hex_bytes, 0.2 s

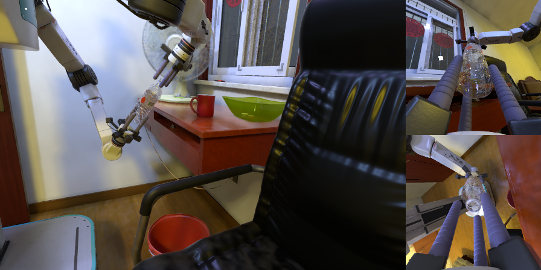R -168 27 891, -58 80 17, 58 26 77, 45. L -272 169 922, 59 -79 -16, -27 0 -96, 59. Camera 947, 2 26 97, 100 -6 0

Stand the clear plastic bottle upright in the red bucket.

8007FE7FC800800800D308008008008008008008A6
